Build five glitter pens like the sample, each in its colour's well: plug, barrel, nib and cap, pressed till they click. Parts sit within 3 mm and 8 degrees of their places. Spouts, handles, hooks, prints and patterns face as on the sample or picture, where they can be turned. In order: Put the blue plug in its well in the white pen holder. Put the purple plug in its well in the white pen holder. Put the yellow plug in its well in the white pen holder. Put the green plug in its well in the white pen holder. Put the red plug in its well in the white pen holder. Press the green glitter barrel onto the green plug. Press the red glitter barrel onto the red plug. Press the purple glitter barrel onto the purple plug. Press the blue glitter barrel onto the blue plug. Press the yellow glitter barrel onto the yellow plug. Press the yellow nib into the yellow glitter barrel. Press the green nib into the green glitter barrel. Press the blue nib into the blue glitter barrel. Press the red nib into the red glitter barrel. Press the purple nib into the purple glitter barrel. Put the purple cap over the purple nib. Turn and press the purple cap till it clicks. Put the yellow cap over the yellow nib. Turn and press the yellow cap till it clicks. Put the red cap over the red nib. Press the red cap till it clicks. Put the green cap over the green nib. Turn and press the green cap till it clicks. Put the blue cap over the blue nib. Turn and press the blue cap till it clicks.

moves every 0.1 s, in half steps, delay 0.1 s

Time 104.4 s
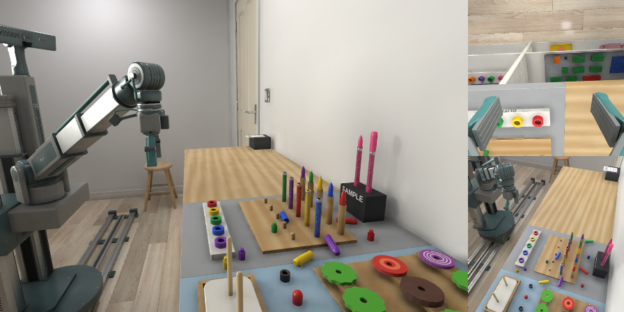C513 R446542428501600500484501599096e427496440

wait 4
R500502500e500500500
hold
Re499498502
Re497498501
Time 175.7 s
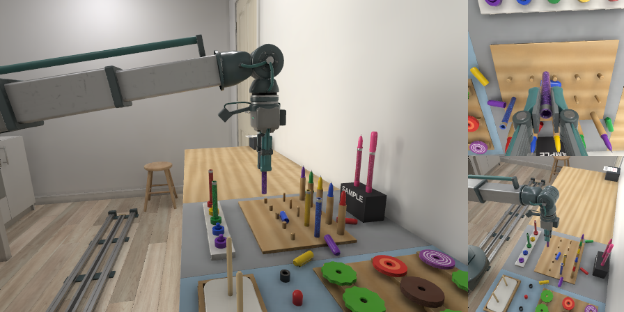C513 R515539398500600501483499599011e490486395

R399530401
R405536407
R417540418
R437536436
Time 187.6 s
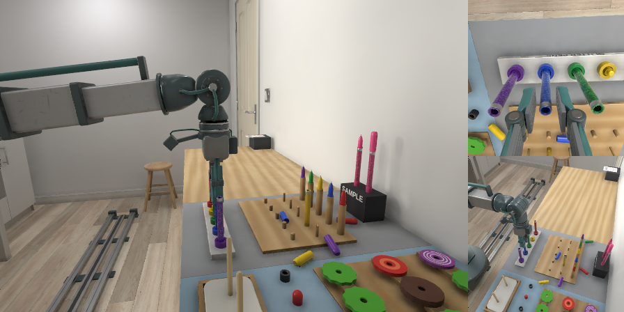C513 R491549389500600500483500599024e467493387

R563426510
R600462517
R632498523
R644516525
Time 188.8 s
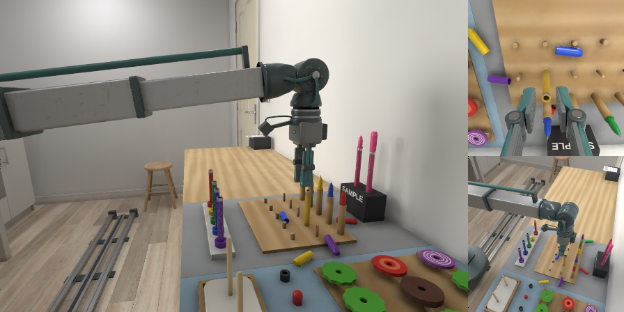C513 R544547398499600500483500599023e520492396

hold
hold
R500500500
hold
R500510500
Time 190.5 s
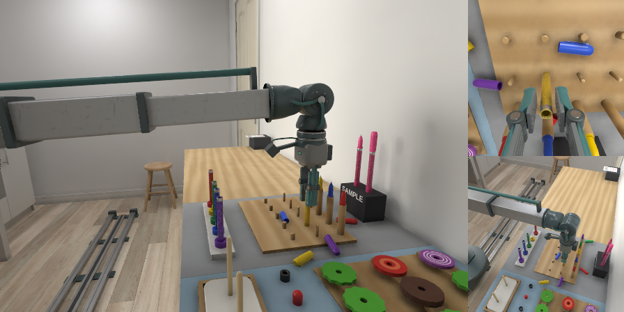C513 R545558398500600500483500599012e520502396

hold
hold
R500498500
R500488500
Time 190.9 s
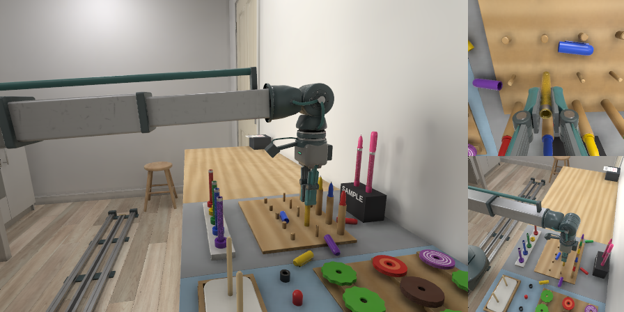C513 R545558398500600500483500599011e520502396

R500474500
R500450500
R493430501
R462428511
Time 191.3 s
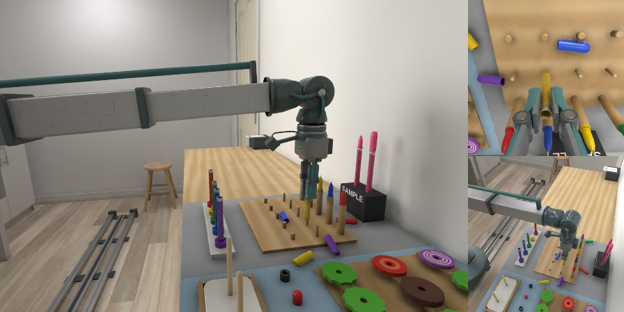C513 R545551398500600500483500599011e520496396

R424440522
R389464532
R370482538
R361496540
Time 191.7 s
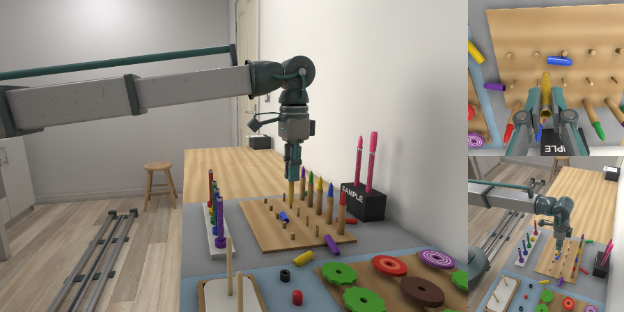C513 R530544402500600500483500599011e505490399

R359502541
R359508541
R360512542
R367518538
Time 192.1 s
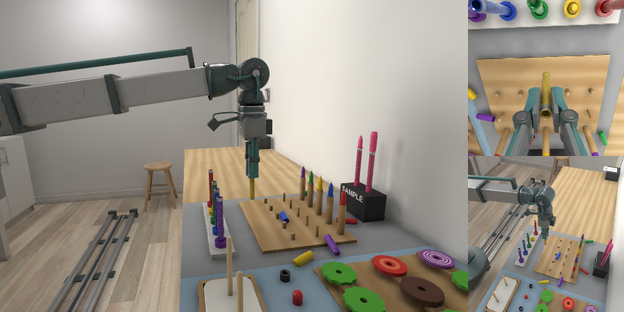C513 R506544409500600500483500599011e482491405

R378520535
R405518527
R433514518
R465508510
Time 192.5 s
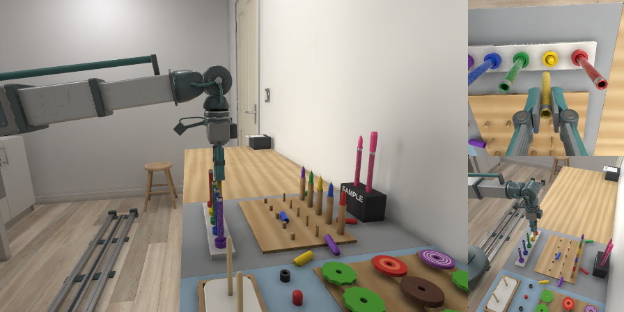C513 R489547414500600500483500599011e464493409

hold
hold
hold
R500508500501500498500
R500514500502500497500
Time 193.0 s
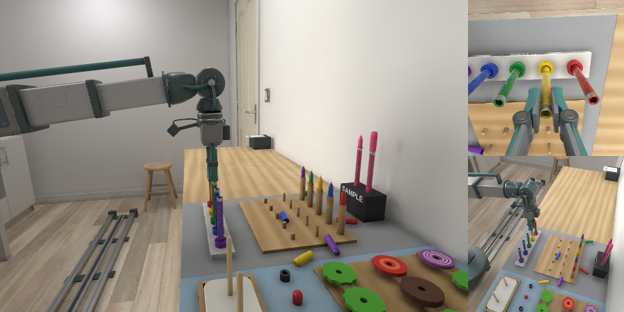C513 R487548415500600500483500599011e463494409

R499520502
R500520500
R500520500499500497500
R500520500
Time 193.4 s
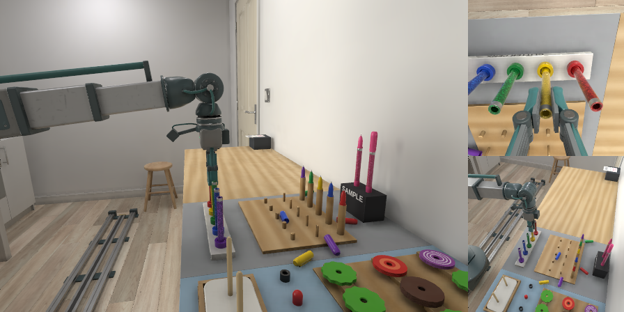C513 R487551415501600501483500599011e462497409

R500522500
R502528501
hold
R502524501
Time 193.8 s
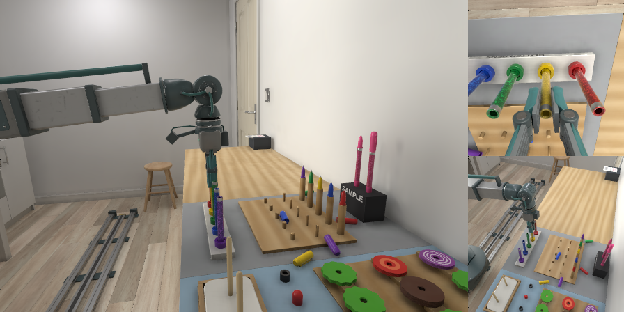C513 R487553415502600500483500599012e461498409

hold
hold
R502508501
R502500501
R502498501
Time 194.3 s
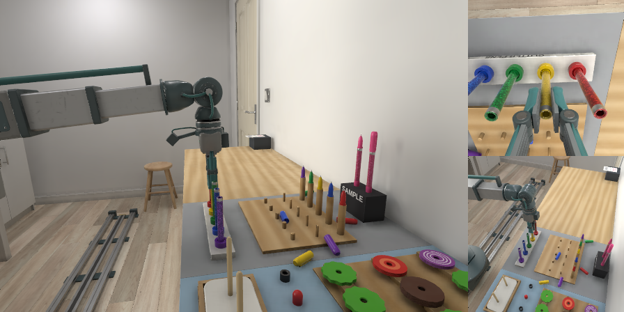C513 R487553415502600500483500599011e461498409

R500498500500500500512
hold
hold
hold
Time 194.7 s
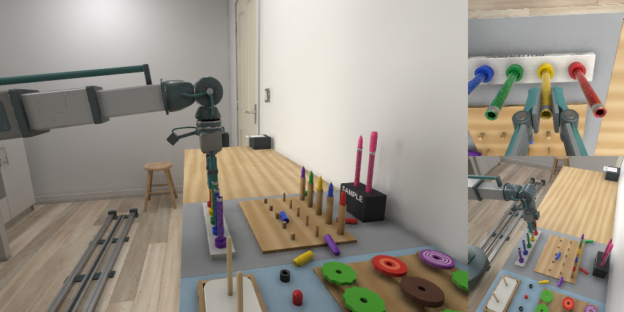C513 R487553415502600500483500599020e461498409

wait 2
R500498500
R500488500
R500474500
R500446500
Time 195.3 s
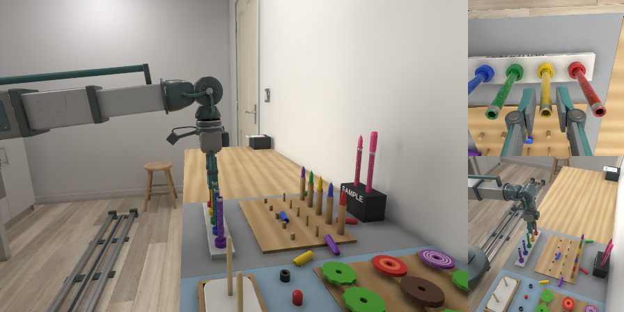C513 R487552415502600500483500599023e461497409

R507422499
R539420499
R576436499
R616464498
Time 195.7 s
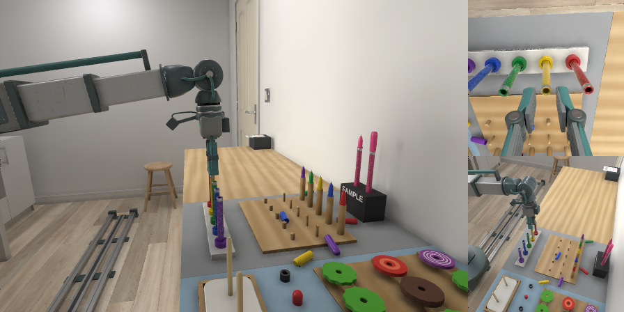C513 R490540415502600500483500599023e466486409

R636484498501500503500
R643498497
R646506496
R646512496
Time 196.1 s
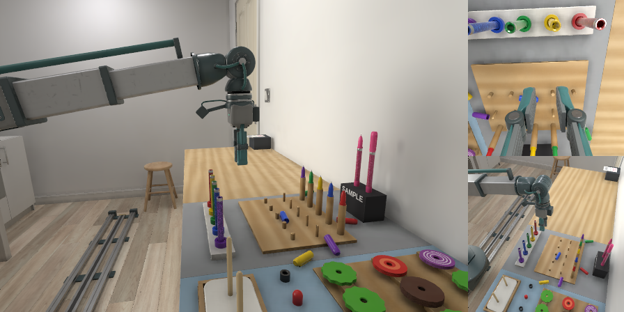C513 R512537414501600500483500599023e490484409

R646516496500502500500
R646518496
R645520498499500502500
R633520498
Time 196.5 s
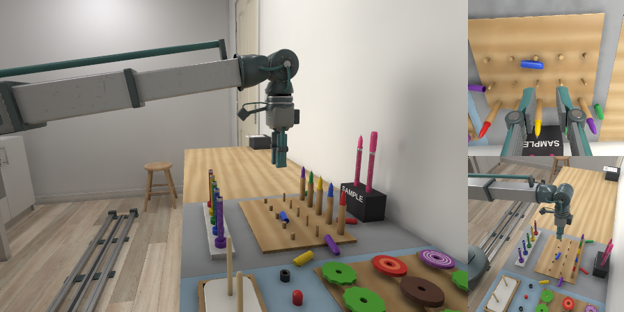C513 R536539414500600500484500599023e514486409

R616522498
R586520497
R558514498
R530506499
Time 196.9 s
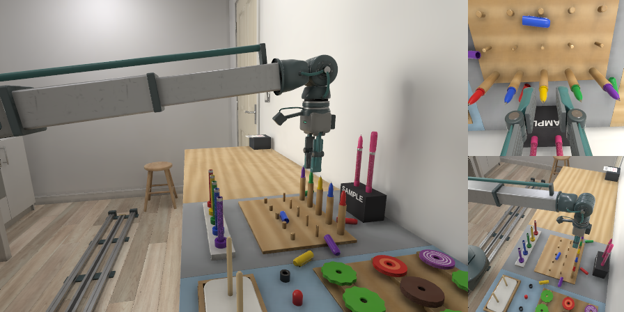C513 R555543413499600500483500599023e531489410

hold
hold
R500500500
hold
hold
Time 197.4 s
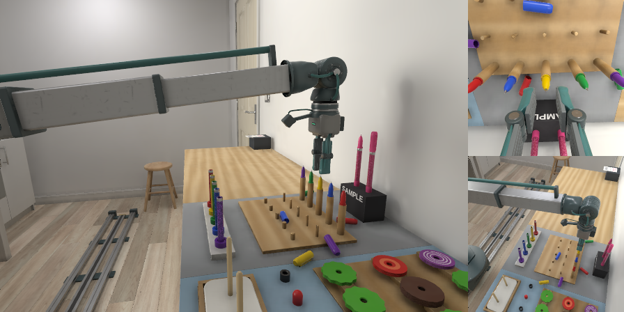C513 R557543413500600500483500599023e533489409

R500518500
R500536500
R500554500
R501556498
R500544500
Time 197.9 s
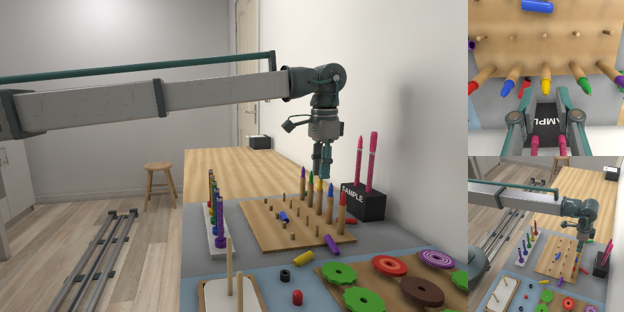C513 R557549413500600500483500599023e533495409

R500526500
R500514500
hold
hold
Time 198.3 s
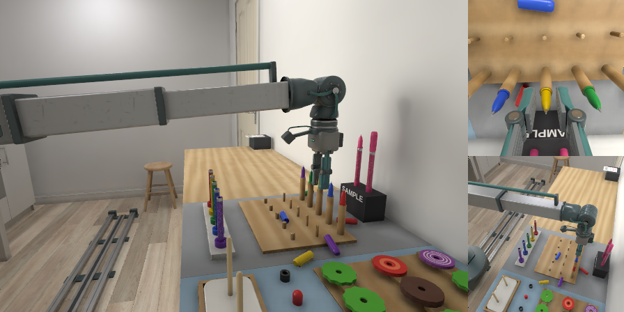C513 R557554413500600500483500599023e533499409

R500502500500500500476
hold
R500500500
hold
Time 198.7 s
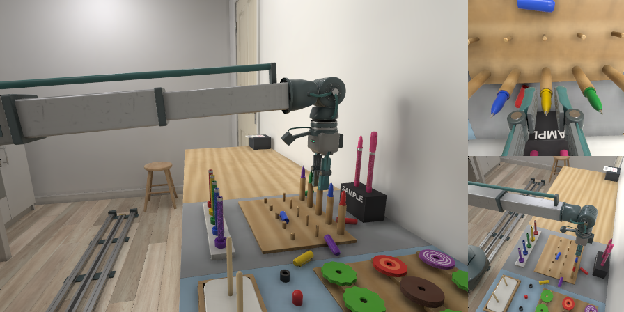C513 R557554413500600500483500599011e533499409

hold
hold
R500498500
R500488500
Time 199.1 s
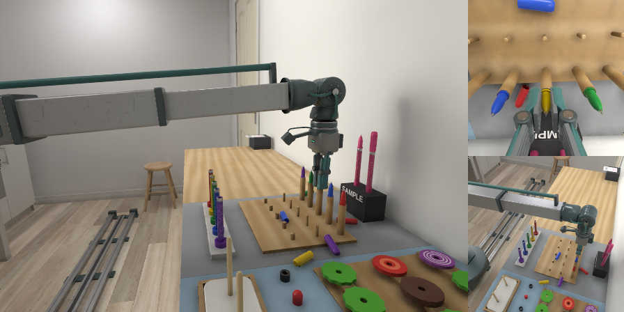C513 R557554413500600500483500599010e533499409

R500472500
R500444500
R500420500
R500398500
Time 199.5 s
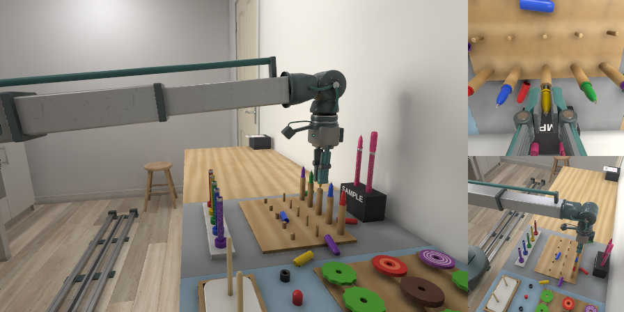C513 R557547413500600500483500599010e533492409

R496392500
R475396500
R447406500
R409428502
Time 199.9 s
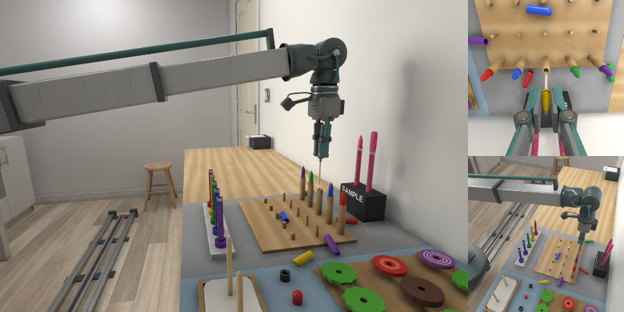C513 R554529413500600500483500599010e530477409

R382450503
R361470503
R354480504
R354488504
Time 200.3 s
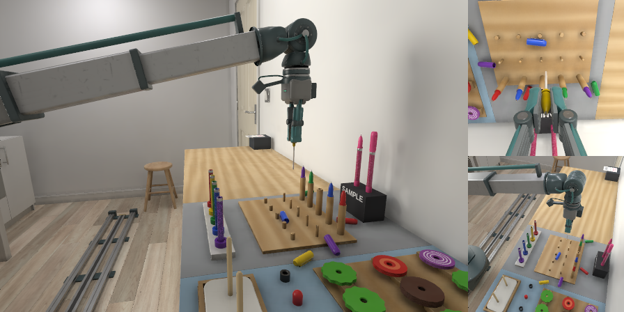C513 R533523414500600500483500599010e509471409

R354492504
R354498504
R354500504
R357504503
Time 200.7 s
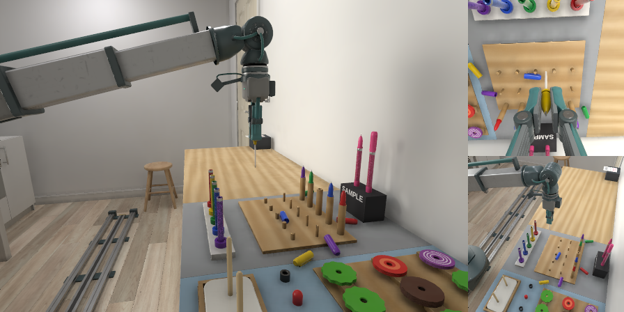C513 R509522414500600500483500599010e485471409

R366508503
R392512502
R424514501
R459510500
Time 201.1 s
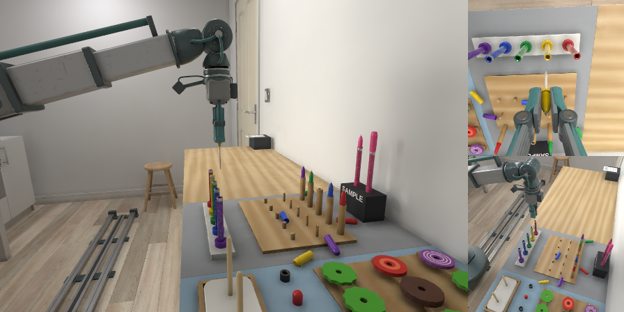C513 R489523415500600500483500599010e465472409

hold
hold
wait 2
R500508500
R500516500
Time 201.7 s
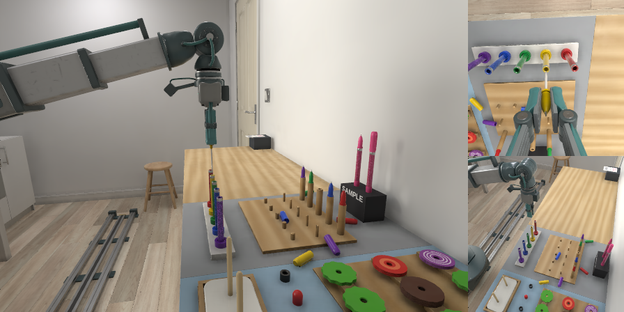C513 R487524415500600500483500599010e463473409

R500528500
R500536500
R500548500
R500558500
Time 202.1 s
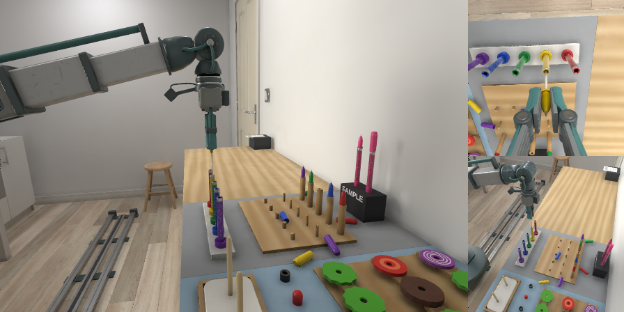C513 R487528415500600500483500599010e463478409

R500564500
R500564500
R500554500
R499542502
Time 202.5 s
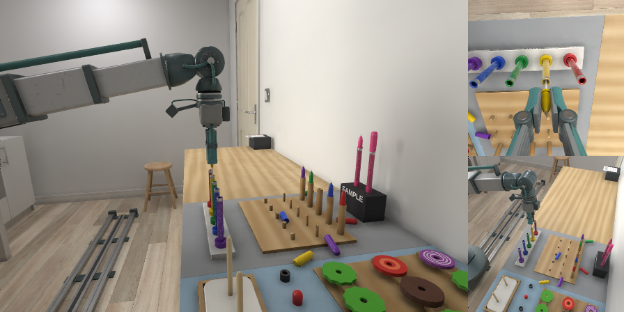C513 R487539415500600500483500599010e463487409

R500534500
R500530500
R500528500
R500528500
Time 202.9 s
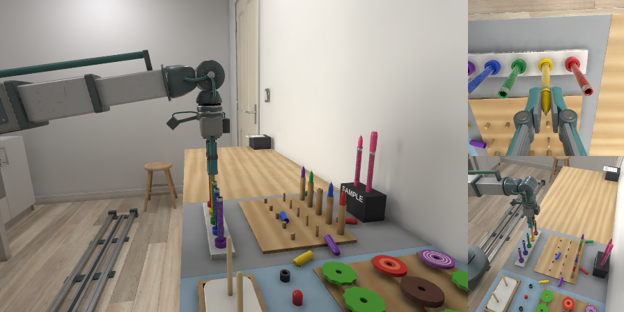C513 R487544415500600500483500599010e463491409

hold
hold
hold
R500514500
R500500500
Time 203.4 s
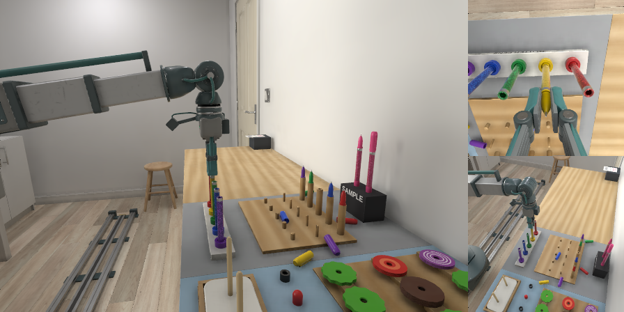C513 R487544415501600500483500599010e463491409

R500498500
R500498500500500500514
hold
hold
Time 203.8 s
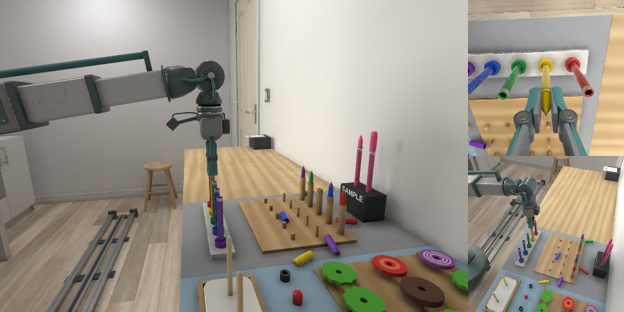C513 R487544415500600500483500599011e463491409

hold
hold
hold
R500498500
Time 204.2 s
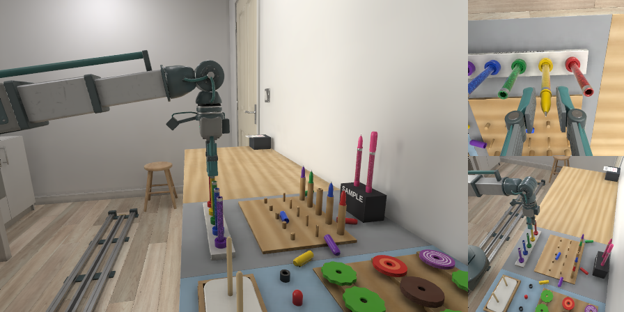C513 R487544415500600500483500599024e463490409

R503488502
R512476502
R537464507
R569458511
R603462516
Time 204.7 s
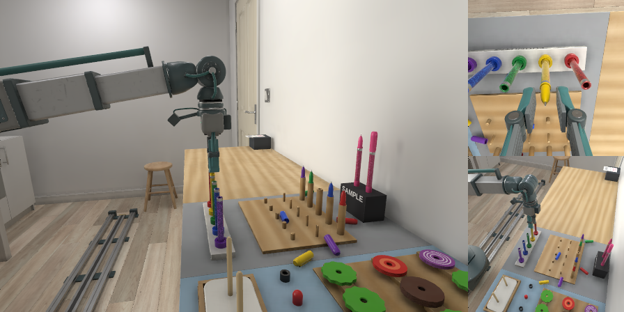C513 R490540415500600500483500599024e467486410

R626470520
R639482522
R644494525
R644504525
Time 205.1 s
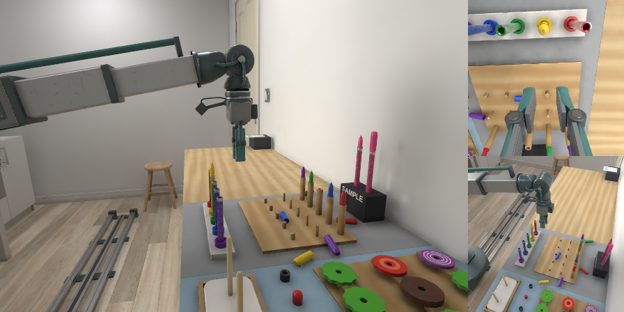C513 R510535419500600500483500599024e489482414

R644512525
R644520525
R640528523
R630534522
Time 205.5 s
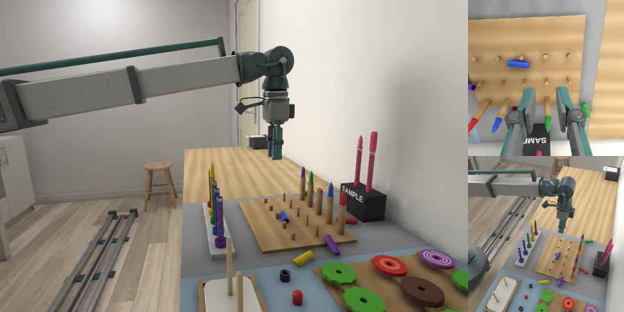C513 R534537423500600500483500599024e513484418

R613534519
R585530515
R557524509
R529514505
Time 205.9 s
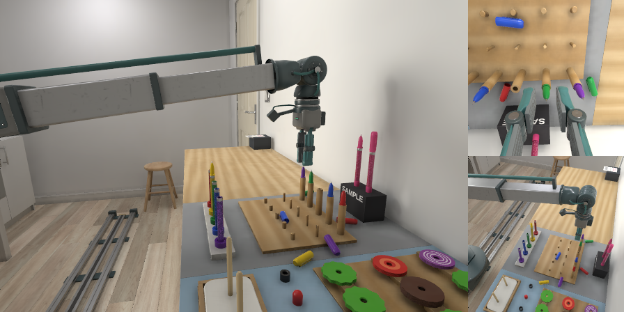C513 R553542426500600500483500599024e529488421

hold
hold
hold
R500518500
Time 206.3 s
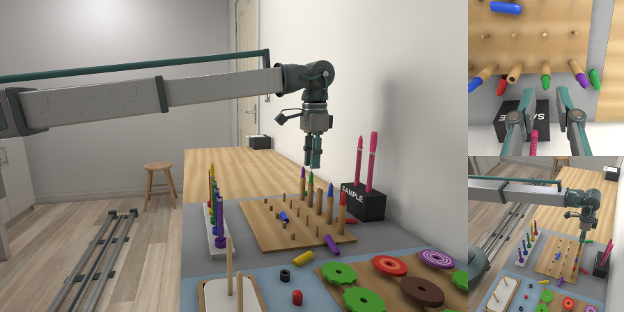C513 R555543426500600500483500599024e531489421

R500536500
R501552498
R501556498
R500544500
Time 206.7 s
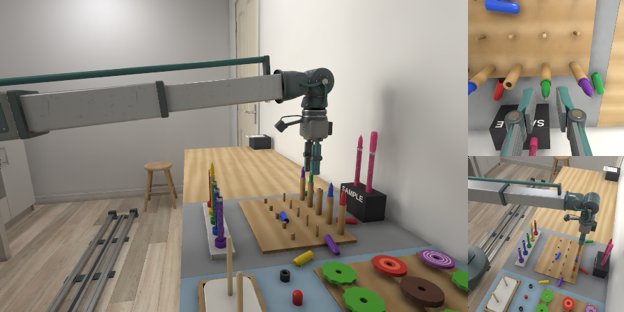C513 R555550426500600500483500599024e531495421

R500528500
R500514500
hold
hold
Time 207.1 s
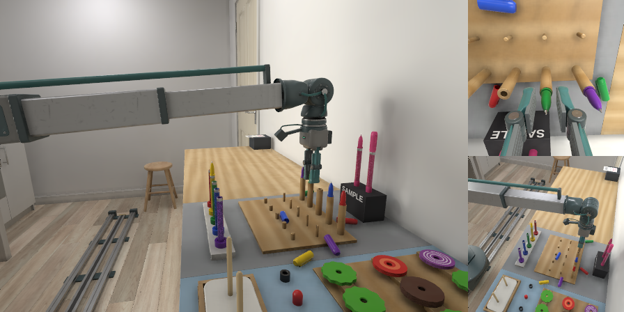C513 R555554426500600500483500599024e530499421

R500502500500500500476
hold
hold
hold
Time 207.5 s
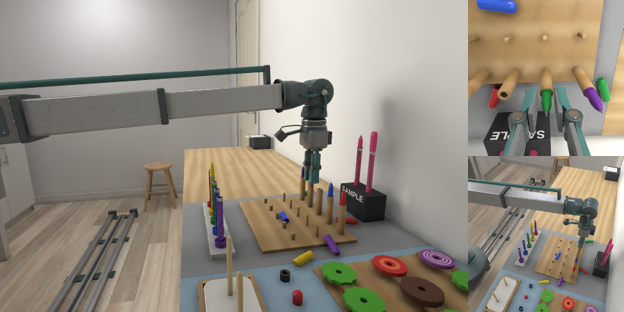C513 R555554426500600500483500599011e530499421

hold
hold
R500498500
R500486500
R500470500
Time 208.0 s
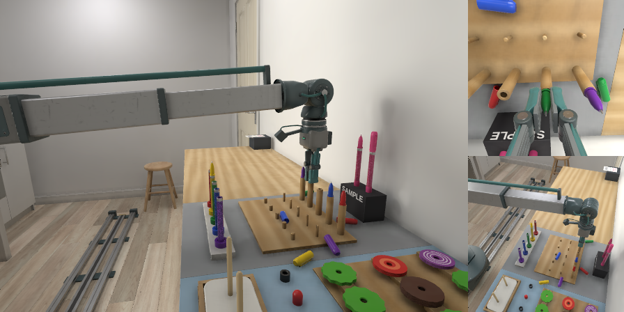C513 R555554426500600500483500599010e530498421

R500444500
R500420500
R500400500
R496392500
